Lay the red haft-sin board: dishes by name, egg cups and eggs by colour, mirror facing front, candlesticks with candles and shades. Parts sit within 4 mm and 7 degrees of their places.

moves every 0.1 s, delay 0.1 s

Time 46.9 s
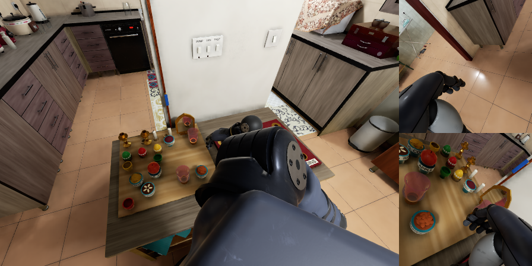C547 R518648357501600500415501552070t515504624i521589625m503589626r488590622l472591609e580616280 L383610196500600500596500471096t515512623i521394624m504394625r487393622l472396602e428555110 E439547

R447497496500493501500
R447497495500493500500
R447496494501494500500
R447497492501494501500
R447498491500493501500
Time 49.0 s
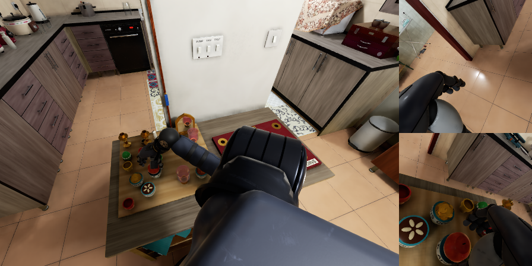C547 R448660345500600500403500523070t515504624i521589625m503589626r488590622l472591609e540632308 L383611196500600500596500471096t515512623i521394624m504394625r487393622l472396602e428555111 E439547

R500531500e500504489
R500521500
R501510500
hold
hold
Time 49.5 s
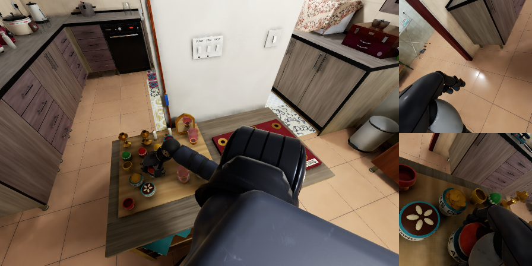C547 R448673345500600500403500523070t515504624i521589625m503589626r488590622l472591609e541634304 L384610196500600500596500471096t515512623i521394624m504394625r487393622l472396602e429555111 E439547

R500500500
Rt500504500i500496500m501496500r500496500l500496501
Rt500512500i500488500m501488500r500489500l500488501
Ri500488500m500488500r500489500l500488500
Rt501500500i500499500m500500499r500494500l500496499
Rt500504500i500499500m500500499r500497500l500499499
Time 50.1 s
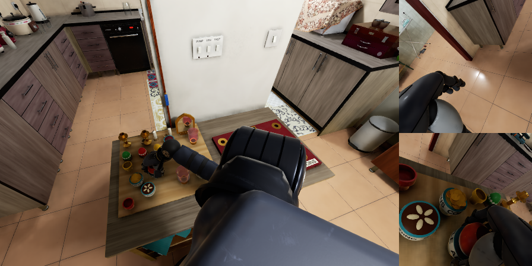C547 R448674345500600500403500523053t515512625i521580626m504580626r488580622l472579609e541634304 L384610196500600500596500471096t515512623i521394624m504394625r487393622l472396602e428555111 E439547

Rt501512499i500496500m500499499
R500498500t501518498i500491499m500494499r500497500l500498500
R500488500
R502476503500501500500t501516497i499489498m500492499r500496500l500497500
R512468511500504500500m500492499
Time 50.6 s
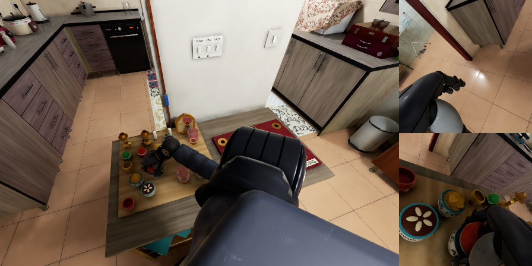C547 R448670345500600500403500523051t515515624i521580625m504582625r488576622l472578609e541633304 L384610196500600500596500471096t515512623i521394624m504394625r487393622l472396602e429555110 E439547

R523465520500507500500
R532470527500510500500t500517498i500490499
R537477531500512500500e518493503
R541484532500513500500e519494499
R543487531500514500500e520494498
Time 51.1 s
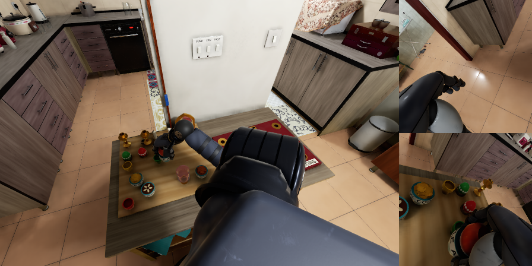C547 R463655358499600500408500540051t515514624i521580625m504581625r488574622l472576609e548630308 L383610196500600500596500471096t515512623i521394624m504394625r487393622l472396602e428555110 E439547

R544490529500514499500e519494496
R545493528500514499500
R547495526500514500500
R549496524500515500500
R550496521500515499500
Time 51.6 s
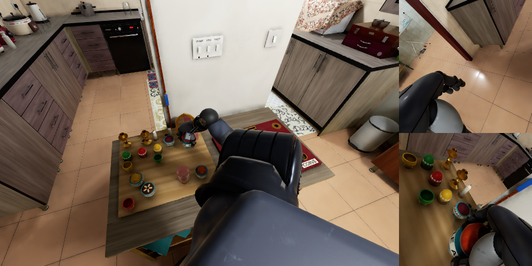C547 R489650374499600500423500563051t515514624i521580625m504581625r488574622l472576609e559627305 L383610196500600500596500471096t515512623i521394624m504394625r487393622l472396602e429555110 E439547

R550497519500515499500
R551499517501515499500
R552499515501515499500
R552500512500515500500
R552501510500515500500
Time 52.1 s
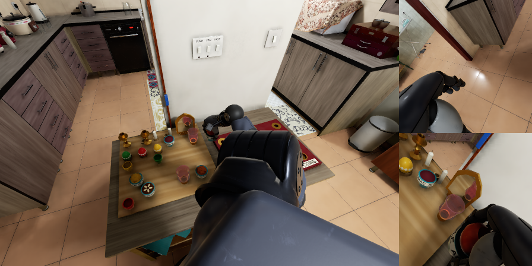C547 R517649383500600500444500583051t515514624i521580625m504581625r488574622l472576609e567624298 L383610196500600500596500471096t515512623i521394624m504394625r487393622l472396602e428555110 E439547

R553502508500515499500
R554502505500515499500
R554503502500514500500
R554504500500514500500e504499485
R553506498500514499500
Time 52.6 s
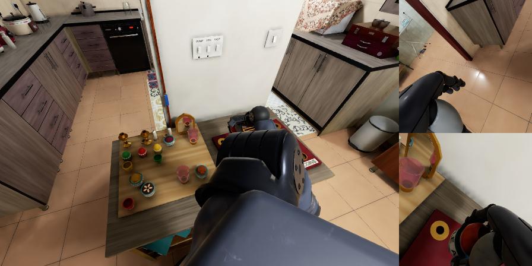C547 R547651386499600500470500595051t515514624i521580625m504581625r488574622l472576609e572622290 L383610196500600500596500471096t515512623i521394624m504394625r487393622l472396602e428555110 E439547

R553508496500514499500
R552510494500514499500
R551513492500514499500
R549518491501513500500
R544522491501511500500
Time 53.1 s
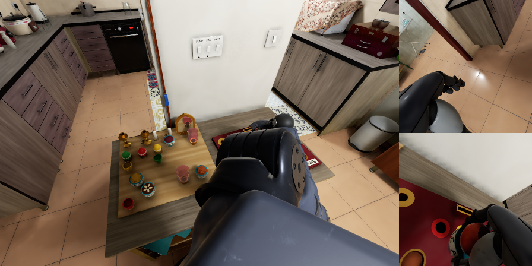C547 R576657384500600500496500600051t515514624i521580625m504581625r488574622l472576609e574621282 L383610196500600500596500471096t515512623i521394624m504394625r487393622l472396602e428555110 E439547

R530523493500507499500
R515521496500504499500
R505512498
R501503500
hold
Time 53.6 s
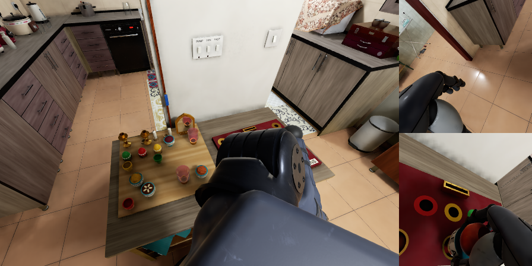C547 R588667381500600500506500600051t515514624i521580625m504581625r488574622l472576609e573622279 L383610196500600500596500471096t515512623i521394624m504394625r487393622l472396602e428555110 E439547

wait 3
R499499500
R499499500
hold
hold
R499503500
R498507500500500499500
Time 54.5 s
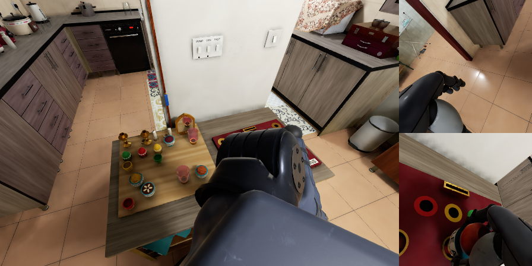C547 R588667381500600500506500600051t515514624i521580625m504581625r488574622l472576609e573622279 L383610196500600500596500471096t515512623i521394624m504394625r487393622l472396602e428555110 E439547

R498509500
R500508500
R501508500
R500507500
R500504499
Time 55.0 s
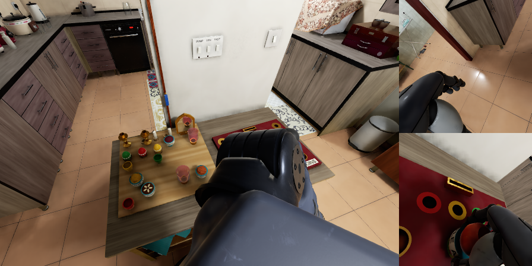C547 R587672381501600500506500600051t515514624i521580625m504581625r488574622l472576609e572623279 L383610196500600500596500471096t515512623i521394624m504394625r487393622l472396602e428555110 E439547

hold
R500500500
hold
Rt500513498i499493499m501495499
Rt500504500i500497500m500498500
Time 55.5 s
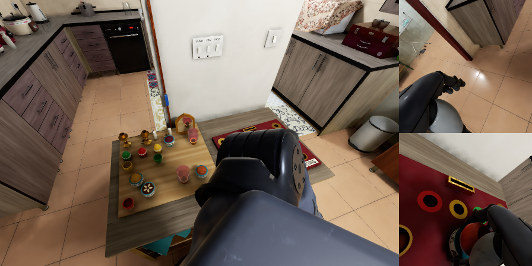C547 R587673381501600500506500600051t515514624i521580625m504581625r488574622l472576609e571623279 L383610196500600500596500471096t515512623i521394624m504394625r487393622l472396602e428555111 E439547

Rt500499500i500501500m500501500r500501500l500501500
Rt500498500i500502500m500502500r500503500l500503500
Rt500497500i500504500m500504500r500504500l500504500
Rt500496500i500504500m500504500r500505500l500505500
Rt500492500i500507500m500507500r500513500l500513500
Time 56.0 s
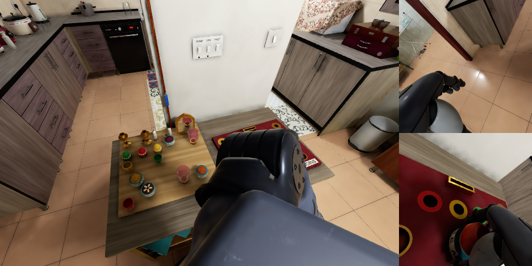C547 R587673381501600500506500600058t515511624i521583625m504584625r488577622l472579609e571623279 L383610196500600500596500471096t515512623i521394624m504394625r487393622l472396602e428555111 E439547

Rt500494500m500505500r500512500l501510500
Rl501505500
Rl501501499
R499499500
R493491500500498500500
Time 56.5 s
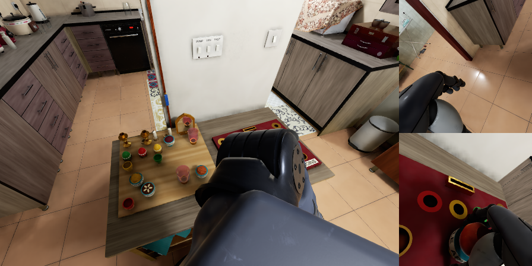C547 R587673381501600500506500600070t515504625i521589625m504589625r488590622l473590609e571623279 L383610196500600500596500471096t515512623i521394624m504394625r487393622l472396602e428555110 E439547

R485483499500495500500l500499501
R471482499500490500500
R457484498500486500500
R450487497500484500500l500501500
R449491496500484500500e496503501
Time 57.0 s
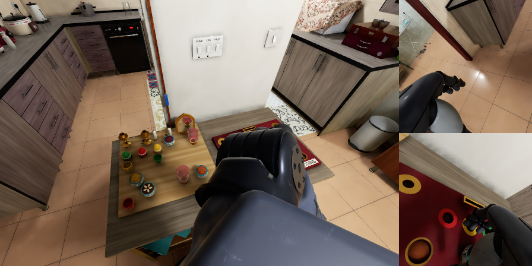C547 R572664381501600501489499599070t515504624i521589625m504589625r488590622l473589609e572622278 L383610196500600500596500471096t515512623i521394624m504394625r487393622l472396602e428555111 E439547

R449494496500483501500e495504503
R449496495499483501500
R449496494499483500500
R449497492500483501500
R449497492500482501500
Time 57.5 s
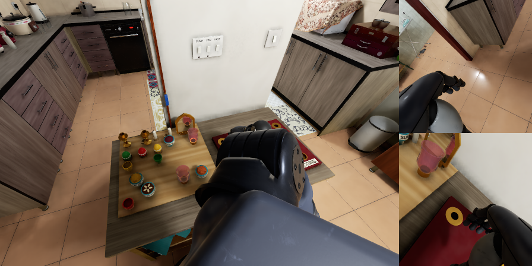C547 R543661377501600500457500590070t515504624i521589625m504589625r488590622l473590609e571624279 L383610196500600500596500471096t515512623i521394624m504394625r487393622l472396602e428555110 E439547

R449497491500482501500
R449497490500483500500
R449497489500483500500
R450497488499483501500
R450497486499483501500e489505516
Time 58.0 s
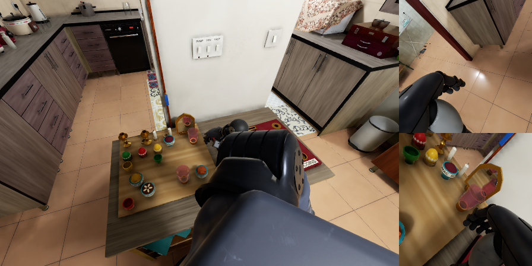C547 R515660372501600501430500571070t515504624i521589625m504589625r488590622l473590609e568625285 L383610196500600500596500471096t515512623i521394624m504394625r487393622l472396602e428555110 E439547

R450497485500483501500e487506517
R451497485500482500500e487505520
R451497484500482500500
R451497483500483501500
R452497482500483501500
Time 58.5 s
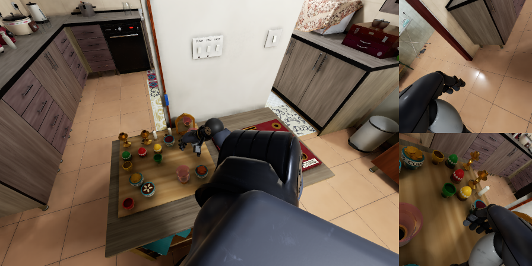C547 R487658363501600501410500544070t515504624i521589625m504589625r488590622l473590609e562628296 L384610196500600500596500471096t515512623i521394624m504394625r487393622l472396602e428555110 E439547

R452496481499483500500
R452496480499483500500
R453497480500483501500e472504519
R453498478500483501500e469504516
R453498477500483501500e467503516
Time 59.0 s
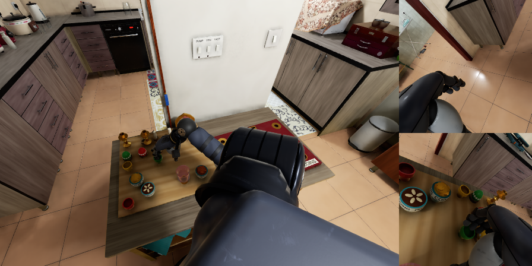C547 R460657352500600501401500512070t515504624i521589625m504589625r488590622l473590609e549630308 L383610196500600500596500471096t515512623i521394624m504394625r487393622l472396602e429555110 E439547

R454500476500483500500e466502515
R455502476499483500500e464501512
R456506476499484501500
R460510476500485501500
R472513482500489501500
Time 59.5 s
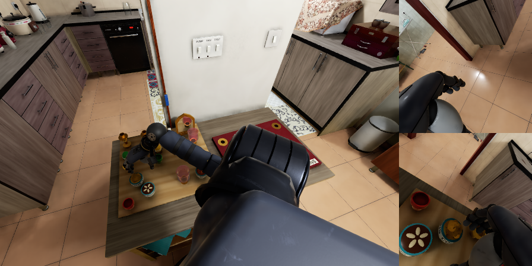C547 R435659339500600500402501480070t515504624i521589625m504589625r488590622l473590609e530631316 L384611196500600500596500471096t515512623i521394624m504394625r487393622l472396602e429555110 E439547

R484515490500494501500
R494510496
R499503499
R500500500499500500500
hold
